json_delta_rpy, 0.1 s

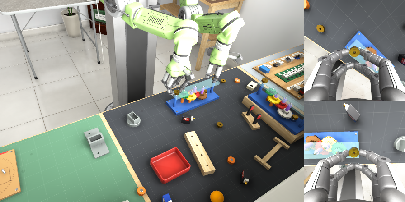R 406 -68 99, -5 0 -100, 0 -100 0, 19, tips 18 -18 146, 18 17 146, -18 6 141, -18 -6 141. L 411 130 98, -4 -4 -100, 65 -76 0, 19, tips 18 17 146, 18 -18 145, -18 -6 141, -18 5 141. Base. Camera 952 -525 688, -61 39 -69, 50 87 6

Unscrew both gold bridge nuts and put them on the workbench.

{"right": {"position": {"x": 1.0, "y": -3.4, "z": -0.2}, "rotation": {"roll": 0.0, "pitch": 0.0, "yaw": 11.6}, "grip": 0.03, "thumb": {"thumb_x": 0.0, "thumb_y": 1.6, "thumb_z": -0.2}, "index": {"index_x": 0.0, "index_y": -1.8, "index_z": -0.8}, "ring": {"ring_x": 0.0, "ring_y": 1.2, "ring_z": -0.2}}, "left": {"position": {"x": 2.6, "y": -2.2, "z": 0.0}, "rotation": {"roll": 0.0, "pitch": 0.0, "yaw": 11.4}, "grip": 0.04}}
